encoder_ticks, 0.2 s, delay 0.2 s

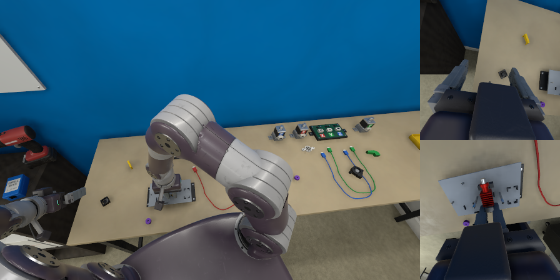R joints -38 20 36 105 1 19 52, 318 16 69, 0 0 -100, -26 -97 0, 17. L joints 42 12 42 103 89 33 -139, 429 361 133, 59 -19 -78, -25 -97 4, 94. Torso joints 784. Base. Camera 11 -25 773, 57 -22 -79, -37 -93 0
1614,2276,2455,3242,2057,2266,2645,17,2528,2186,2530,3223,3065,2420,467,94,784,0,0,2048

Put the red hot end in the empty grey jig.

1609,2277,2463,3246,2051,2246,2662,0,2528,2187,2530,3222,3065,2420,467,94,784,0,0,2048
